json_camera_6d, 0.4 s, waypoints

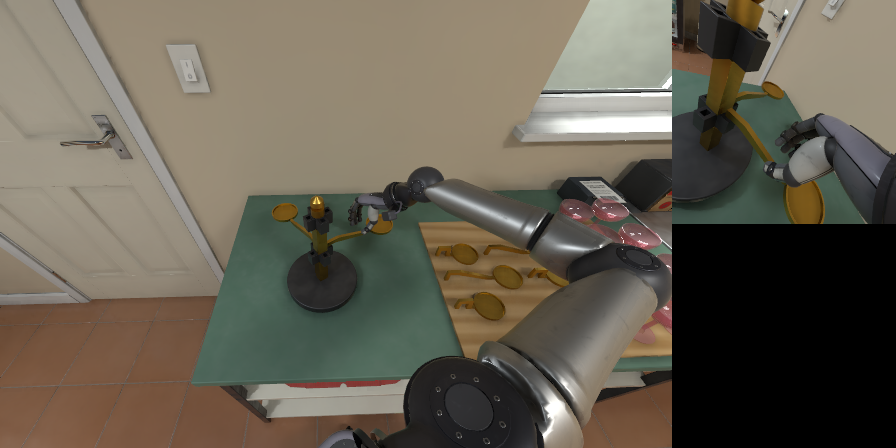R 58 5 660, -25 77 59, -65 -59 48, 24, tips 13 21 104, 18 57 105, 4 57 105, -11 57 102. Base. Head -37 46. Camera 640, 0 -69 -72
{"arm": {"position": [0.058, 0.005, 0.660], "rotation": [-0.718, 0.262, -0.645, -0.649, -0.588, 0.484], "gripper": 0.024, "thumb": [0.013, 0.021, 0.104], "index": [0.018, 0.057, 0.105], "middle": [0.004, 0.057, 0.105], "ring": [-0.011, 0.057, 0.102]}, "base": [0.000, 0.000, 0.000], "head": [-0.641, 0.802]}

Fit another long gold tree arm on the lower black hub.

{"arm": {"position": [0.206, 0.028, 0.667], "rotation": [-0.833, 0.092, -0.546, -0.461, -0.661, 0.591], "gripper": 0.024, "thumb": [0.013, 0.021, 0.104], "index": [0.018, 0.058, 0.105], "middle": [0.004, 0.057, 0.105], "ring": [-0.011, 0.057, 0.102]}, "base": [0.000, 0.000, 0.000], "head": [-0.640, 0.802]}
